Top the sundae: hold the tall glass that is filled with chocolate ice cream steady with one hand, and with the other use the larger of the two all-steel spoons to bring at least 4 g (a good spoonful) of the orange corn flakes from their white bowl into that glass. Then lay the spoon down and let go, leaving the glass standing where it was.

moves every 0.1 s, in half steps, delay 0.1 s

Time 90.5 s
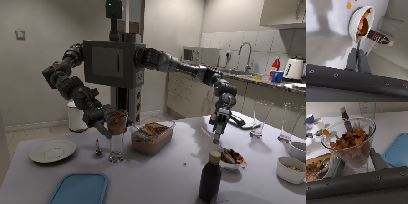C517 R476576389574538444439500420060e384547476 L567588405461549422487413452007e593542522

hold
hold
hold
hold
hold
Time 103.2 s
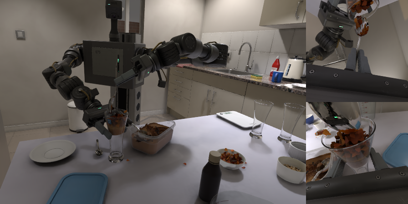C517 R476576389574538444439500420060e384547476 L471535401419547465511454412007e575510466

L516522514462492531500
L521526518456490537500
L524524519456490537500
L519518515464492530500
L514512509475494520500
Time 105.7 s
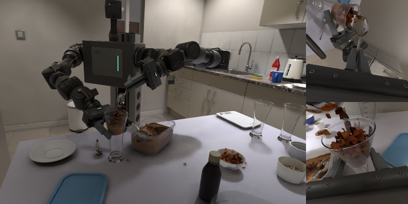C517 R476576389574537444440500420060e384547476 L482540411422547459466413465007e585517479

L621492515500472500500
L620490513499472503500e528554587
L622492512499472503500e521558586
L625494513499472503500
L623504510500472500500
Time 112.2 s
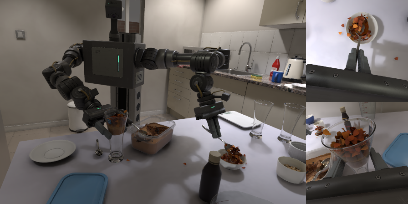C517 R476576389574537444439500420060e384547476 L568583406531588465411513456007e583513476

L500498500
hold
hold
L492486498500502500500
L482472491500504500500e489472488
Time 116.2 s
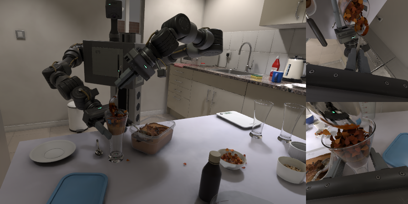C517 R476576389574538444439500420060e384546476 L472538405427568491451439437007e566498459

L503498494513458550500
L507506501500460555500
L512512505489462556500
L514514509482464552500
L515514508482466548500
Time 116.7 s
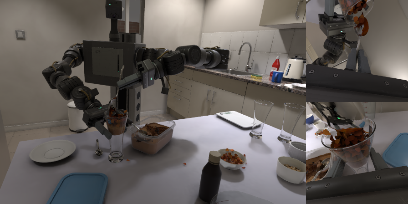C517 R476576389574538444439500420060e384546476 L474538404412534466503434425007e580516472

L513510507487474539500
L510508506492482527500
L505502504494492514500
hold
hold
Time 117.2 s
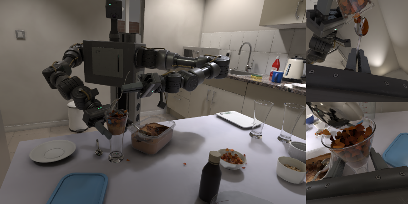C517 R476576390574538444439500420060e384546476 L477541405415505447537433435007e585523479

hold
hold
hold
L498500501
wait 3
L500500504492506493500
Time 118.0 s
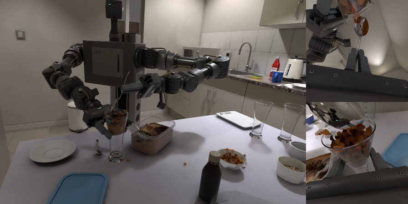C517 R476576390574538444439500420060e384546476 L476541405415504447537433436007e584523479

L499504507482512487500
L498506510475518482500
L497508511474518480500
L495508512471518479500
L493510513471516479500
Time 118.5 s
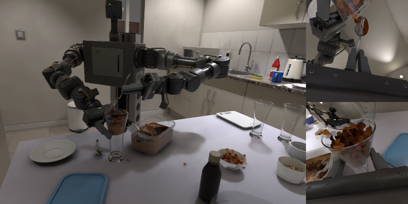C517 R476576390574538444439500420060e384546476 L476542407411507455523421443007e585523479

L490512515474514480500
L487514514477510483500
L484510513485506490500
L484506508
L481502508
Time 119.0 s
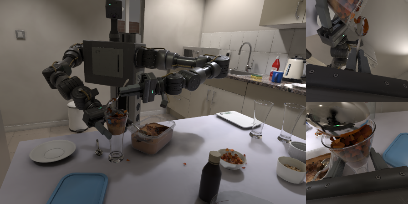C517 R476576390574538444439500420060e384547476 L474545410408512463505409459007e584522478

L481500508
L481498508
L485498506502498504500
L492494502505496509500
L500492500507494514500
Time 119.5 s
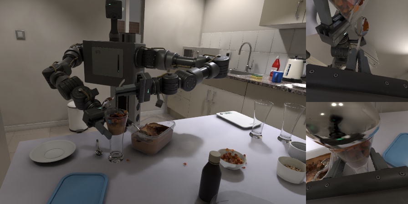C517 R476576390574538444439500420060e384547476 L469545411408512463505409459007e582522475

L508484498512490523500
L517482493517486527500
L523484488519484531500
L527488483520484530500
L525494482520484530500
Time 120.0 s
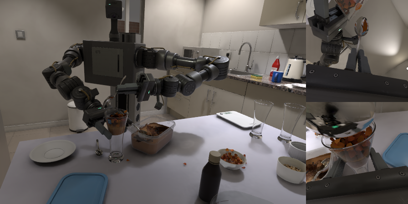C517 R476576390574538444439500420060e384546476 L472542410411499455525417451007e583524477

L523496483522482529500e498502496
L518498488519484526500
L513498491514486522500
L507500496507492514500
hold
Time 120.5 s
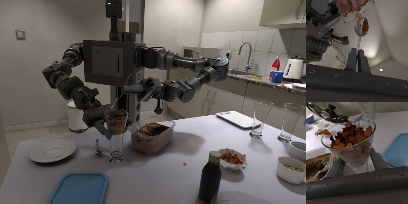C517 R476576389574538444439500420060e384546476 L477541406419488443550434444007e583525476

hold
hold
L498482501
L498468496498500496500
L497466477492500481500
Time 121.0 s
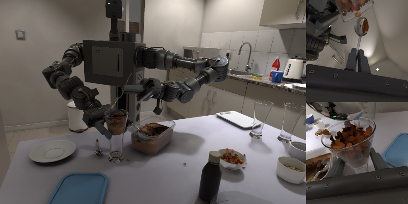C517 R476576389574538444439500420060e384546476 L477540406420486441552436444007e583526476

L498478454485502463500
L498496436480504449500
L502512427479504443500
Re499500498 L513526425478506441500e479472468
L528534424479506443500
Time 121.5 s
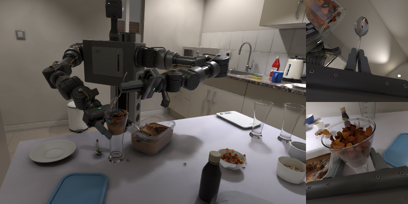C517 R476576389574538444439500420060e384546476 L477538393418507444524415453007e582522474

L546542424479508443500
L555548425481510442500
L569554425481512442500
L576556426481512442500
L577560427481512442500e468470465
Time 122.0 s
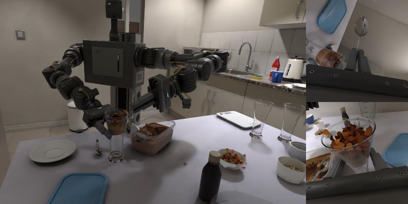C517 R476576390574538444439500420060e384546476 L491549374424537447477408468007e576516466

L576560430481512442500
L568560437481512442500
L559560444481512442500
L544558452481512442500e460490463
L533556460481512442500
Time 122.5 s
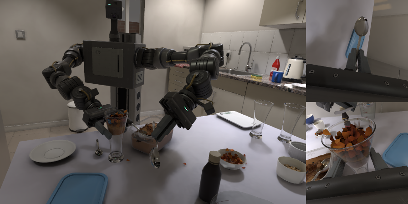C517 R476576389574538444439500420060e383546476 L508564358442562447434426487007e567510457

L519556467482512441500e459498465
L509554475482510440500
L499554480482512441500
L493552483481512442500e455504467
L490554485482512444500e455516467
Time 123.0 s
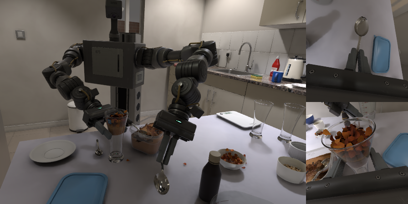C517 R476576389574538444439500420060e384546476 L511578351471576441406466503007e557508448

L490562485484510448500e455530467
L492572484489506463500e461540473
L495580487493504479500e466546475
L498570492495502491500e477538483
L500550496
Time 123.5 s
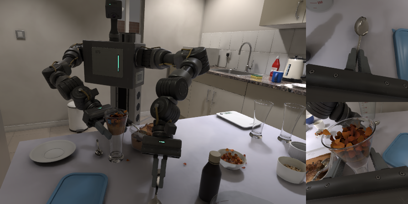C517 R476576389574538444439500420060e384546476 L510595347492576435401500511007e547515441

L497524499
L500512500
hold
hold
hold
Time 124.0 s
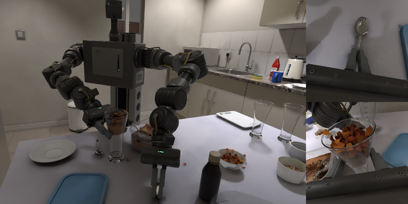C517 R476576389574538444439500420060e384546476 L509600347492575435401500512007e545519439

R500498500500500500528 L499498503500500500521
hold
R498498501
hold
hold
hold
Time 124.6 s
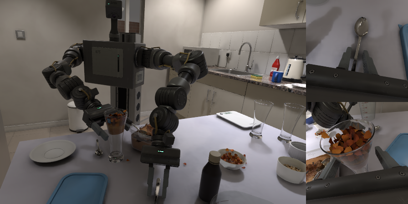C517 R476576390574538444439500420088e383546476 L509600347492575435401500512028e545519439

hold
hold
hold
hold
R499500503 L500498500
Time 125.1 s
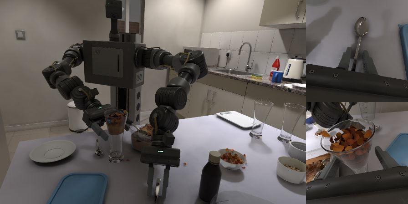C517 R476576390574538444439500420088e383546476 L509600347492575435401500512028e545519440

R492498506 L500492504
R481496515 L500482509
R461486530 L502460517
R446472542 L501438524
R437448547 L501414527
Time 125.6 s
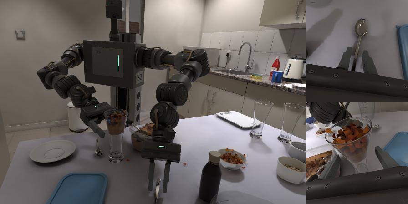C517 R471575393573538444439500421088e377547476 L510596349492575435401500512028e547517441

R444424543 L501402527499502498500
R463404529 L496410531496514497500
R482400514 L492432536494528494500
R497418504 L488464542490542494500
R503444501 L482488548488550495500e558506546
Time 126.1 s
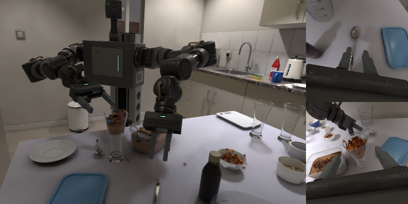C517 R461555400574538444439500421088e360540476 L509576357486573434403503524028e556508448

R502474499 L479500563485552501500e568520556
L475498581484552508500e579530571
L476492599483548518500e583538583
R501498502 L476486608484546525505e579544589
L474482609484546529500
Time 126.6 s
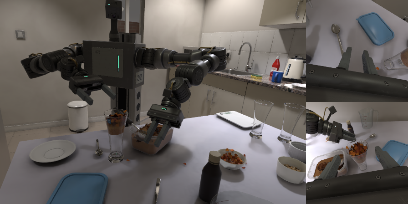C517 R462550400574538444439500420088e360535475 L503575375455563436420504560028e573513463

L471482604484546529521
L467482588485546531500
L462480565485544531540
L457480534484544529500
L457482509485542526534
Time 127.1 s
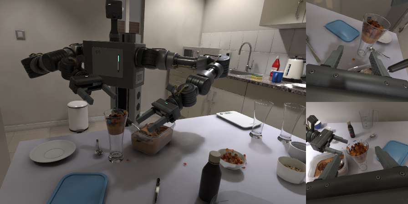C517 R462550400574538444439500420088e360535475 L495570396421540453448499585074e585522479

L463486495488534520500
L474492493493522513500
L485494497497510506500
R499498503 L496496500
hold
